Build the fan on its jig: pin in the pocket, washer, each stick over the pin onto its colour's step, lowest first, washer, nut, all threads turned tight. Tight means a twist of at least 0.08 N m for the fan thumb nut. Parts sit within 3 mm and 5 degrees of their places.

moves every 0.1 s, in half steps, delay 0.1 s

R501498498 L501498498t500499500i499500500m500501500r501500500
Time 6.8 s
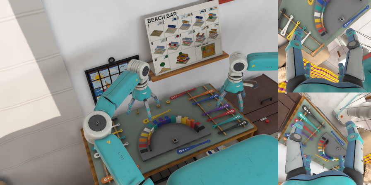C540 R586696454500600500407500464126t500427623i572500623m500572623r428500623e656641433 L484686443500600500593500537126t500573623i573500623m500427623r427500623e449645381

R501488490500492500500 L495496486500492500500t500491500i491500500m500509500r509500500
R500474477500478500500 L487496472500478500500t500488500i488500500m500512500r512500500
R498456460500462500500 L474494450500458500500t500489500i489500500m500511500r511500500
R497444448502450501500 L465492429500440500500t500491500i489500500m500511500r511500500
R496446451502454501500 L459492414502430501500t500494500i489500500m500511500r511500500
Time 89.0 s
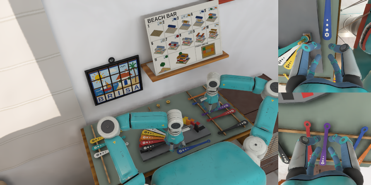C540 R578752498500600500536500593033t500477623i523500623m500523623r477500623e647704472 L524747434500600508590504456032t500522624i523500623m500477623r478500623e455690424

L599522526501500498500
L589524530499500496500
L575522528
L556518521499502498500
L538510514
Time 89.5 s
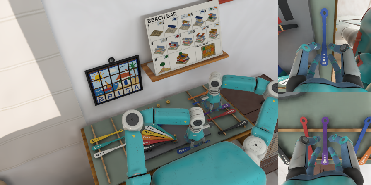C540 R579752499500600500540500592033t500477623i523500623m500523623r477500623e647705471 L547754442501600508590502456032t500522624i523500623m500477623r478500623e476694431

L517504507
hold
L501498498
hold
hold
L501506498496500499500
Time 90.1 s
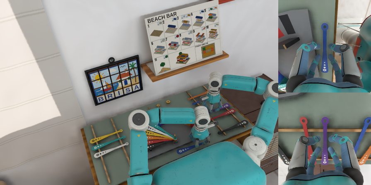C540 R579752499500600500540500592033t500477623i523500623m500523623r477500623e647704471 L551755443502600507590501456032t500522624i523500623m500477623r478500623e478695431

L501514498492500500500
L501518498492500500500
L501514498494500500500
L501508498496500501500
hold
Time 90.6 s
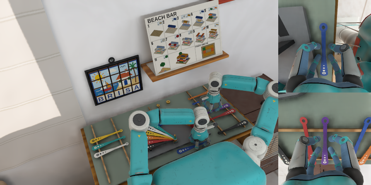C540 R579752499500600500540500592033t500477623i523500623m500523623r477500623e647704471 L551759443502600501590499456032t500522624i523500623m500477623r478500623e478699433

Lr499500500
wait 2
Lt500494500i495500500m500505500r505500500
hold
Lt500494499i494500500m500505500
L500500500t500494499i494500500m500505500r505500500
Li494500500m500505500r505500500
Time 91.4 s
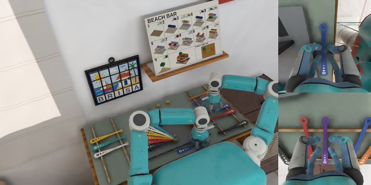C540 R579752499500600500540500592033t500477623i523500623m500523623r477500623e647705471 L551759443502600501590499456022t500517623i518500623m500481623r482500623e479699433

Lt500497500m500505500
Lt500497499i494500498m500505498r505500498
Lt500493497i489500495m500510495r510500495
L501496498t500500501i500500499m500501500r501500500
L499490496t500501501i501500500
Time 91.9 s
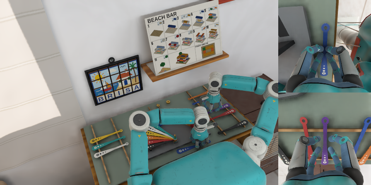C540 R579752499500600500540500592033t500477623i523500623m500523623r477500623e647705471 L551759443502600501590499456012t500512623i512500623m500487622r487500622e479699433

L495480497501500502500
L491468495
L485446494501500502500
L477428494501504504500
L464418503500520506500
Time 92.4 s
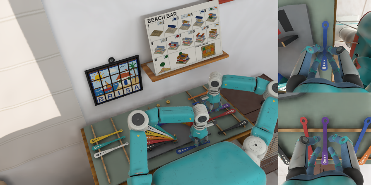C540 R579752499500600500540500592033t500477623i523500623m500523623r477500623e647704471 L548750442500600502589501455013t500513624i513500623m500487623r487500623e476693430

L453422512498538508500
R500498500 L444448524497556505500
L443478535496568501500e455516505
L444494541494572500500
L446496541496572501500
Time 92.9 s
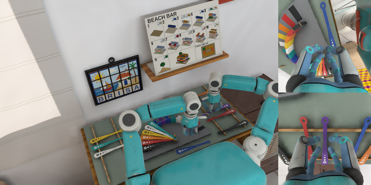C540 R579752499500600500540500592033t500477623i523500623m500523623r477500623e647705471 L534737448497600500560502420013t500513624i513500623m500487623r487500623e466694430

L447500542496574499500e462524504
L449502542497572497500e463514498
L452504541497568495500e465516499
L457506536500560494500
L468508527502546494500
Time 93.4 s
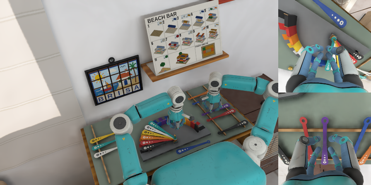C540 R579752499500600500540500592033t500477623i523500623m500523623r477500623e647704471 L520738460500600498499498400013t500513624i513500623m500487623r487500623e456700430

L481504518501530496500
L492500508500514500500
hold
hold
hold
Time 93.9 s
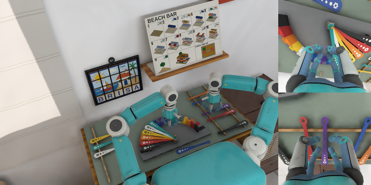C540 R579752499500600500540500592033t500477623i523500623m500523623r477500623e647704471 L516739463502600498481499402013t500513624i513500623m500487623r487500623e454703430

hold
L513496491502490501500t500506499i507500500m500493500r493500500
L525496482502476501500
L541498472499460502500
L551500464499446502500t500503500
L558502460501438502500
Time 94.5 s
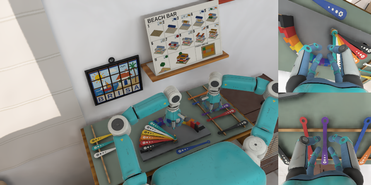C540 R579752499500600500540500592033t500477623i523500623m500523623r477500623e647704471 L522739459501600499503499400024t500519623i519500623m500481623r481500623e459700431

L561506458501436502500
L561512458502436501500
L559520458502434499500e541476494
L556528459502434499500
L555536465501436496500
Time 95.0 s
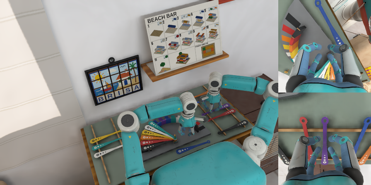C540 R579752499500600500540500592033t500477623i523500623m500523623r477500623e647705471 L539743449500600501559501419026t500520623i520500623m500480623r480500623e470694430

L548538474501442496500
L539536479501450496500
L528528487499464496500
L519518493499476496500
L509510496501488498500
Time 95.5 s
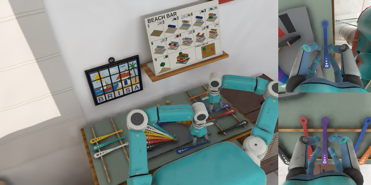C540 R579752499500600500540500592033t500477623i523500623m500523623r477500623e647705471 L550753443503600501588498453026t500520623i520500623m500480623r480500623e478694430

hold
hold
hold
L501496498
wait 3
L501502498499502502500
L499508498499504502500
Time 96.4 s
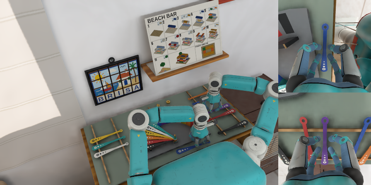C540 R579752499500600500540500592033t500477623i523500623m500523623r477500623e647705471 L550754443503600501590498456026t500520623i520500623m500480623r480500623e478694430

L499514498499504502500
L501518498499504502500
L501518498499502502500
L501514498499500502500
L501506498
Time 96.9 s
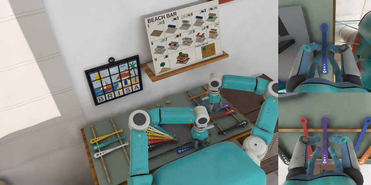C540 R579752499500600500540500592033t500477623i523500623m500523623r477500623e647705471 L550758443501600501588499453026t500520623i520500623m500480623r480500623e479696432

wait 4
Lt500496500i496500500m500504500r504500500
hold
Lt500496500i496500500m500504500
Lt500496500i495500500m500504500r504500500
Lt500499499i498500499m500502499r502500499
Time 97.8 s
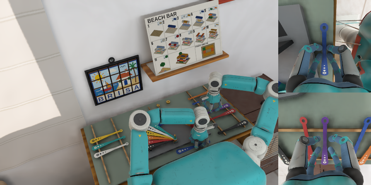C540 R579752499500600500540500592033t500477623i523500623m500523623r477500623e647705471 L550759443501600500588500453018t500516623i516500623m500484623r484500623e479697432

L501500498t500495498i493500497m500507497r507500497
Lt500492496i489500494m500512494r512500494
Li488500494m500512494r512500494
L501496498t500493497m500511495r511500495
L501494498
